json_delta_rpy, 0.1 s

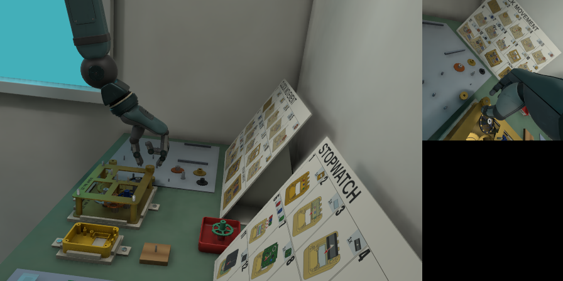R 551 -200 884, 0 0 -100, 91 -41 0, 16, tips 15 25 124, 15 69 125, 6 43 74. Base. Camera 257 -950 1230, 49 80 -33, 87 -49 10

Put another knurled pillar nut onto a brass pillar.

{"arm": {"position": {"x": 5.5, "y": 8.1, "z": 4.6}, "rotation": {"roll": 0.1, "pitch": 0.0, "yaw": 1.0}}}
